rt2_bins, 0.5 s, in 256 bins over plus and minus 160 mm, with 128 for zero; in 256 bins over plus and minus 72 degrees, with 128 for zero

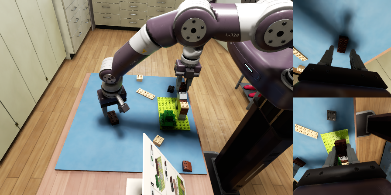R 303 -60 1000, 1 1 -100, -100 -1 -1, 31. L 594 51 948, 6 -15 -99, 91 41 0, 52. Base. Camera 495 541 1495, -5 -72 -69, -100 0 7

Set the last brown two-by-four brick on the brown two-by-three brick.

0 128 131 126 128 128 128 254 128 128 117 128 128 129 115 128 128 128
